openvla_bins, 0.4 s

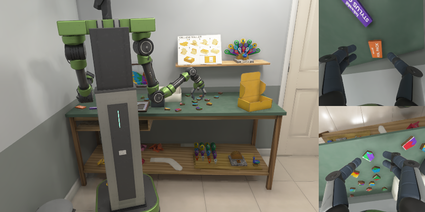R 321 -71 1873, 1 87 49, -99 -5 12, 49, tips 0 -34 146, 12 33 147, -12 33 146. L -698 -64 2079, -12 77 62, -69 38 -62, 71, tips 0 45 145, 12 -43 147, -12 -44 146. Base. Camera 703, -4 -94 -33

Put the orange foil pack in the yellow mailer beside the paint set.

59 122 143 128 119 124 98 128 128 128 128 128 128 128 128 128 95 150 165 96 103 105 146 128 128 128 128 128 128 128 128 128 128 128 128
